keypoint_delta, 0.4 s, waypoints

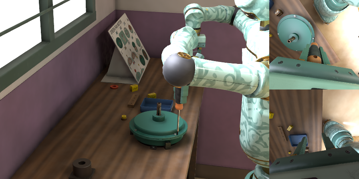R 251 610 1857, 0 100 0, 100 0 -4, 52. L 166 604 1438, -2 100 0, 46 0 -89, 31. Base. Camera 801, 0 37 93, 100 -1 0

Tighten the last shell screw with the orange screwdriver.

R500500500 L498504498475500501523502495 B500500500
